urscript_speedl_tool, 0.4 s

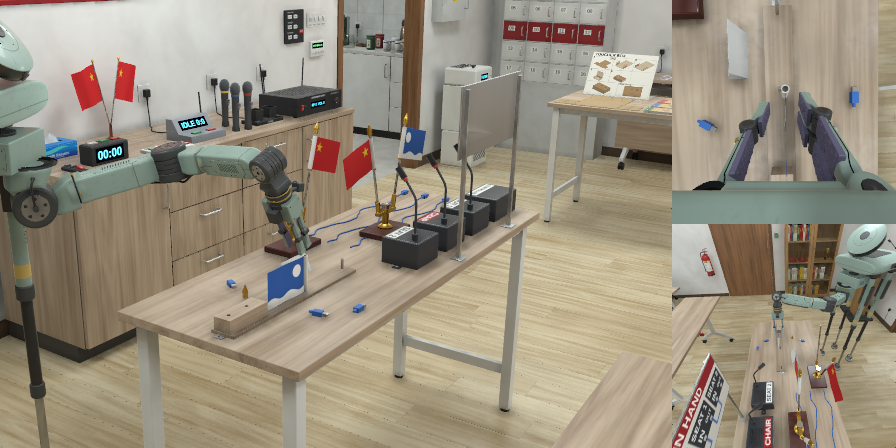R -94 690 1985, 25 91 34, 81 0 -58, 36. Base. Camera 1625, 0 31 95, 100 -1 0

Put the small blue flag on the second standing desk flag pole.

speedl(in_tool([0.005, 0.005, 0.055, 0.01, 0.00, -0.02]), a=5)
rq_move(178)
set_base([0.000, 0.000, 0.000])
